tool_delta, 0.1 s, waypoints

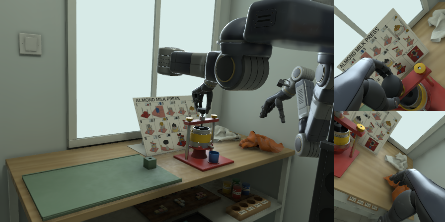R 504 230 1231, 0 100 0, -50 0 87, 96, tips 15 -12 123, 21 106 124, 4 106 125, -13 107 122, -28 104 102. L 180 211 1242, -1 100 1, 46 1 -89, 46, tips 15 -16 124, 24 -77 125, 6 -78 125, -10 -43 56, -22 -41 51. Base. Camera 452, 1 18 98, 100 -6 0

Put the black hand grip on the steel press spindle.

R500500500500500501500 L501500500499501500486t501479496i499512498m500510497r500500500l501501501 B500500500
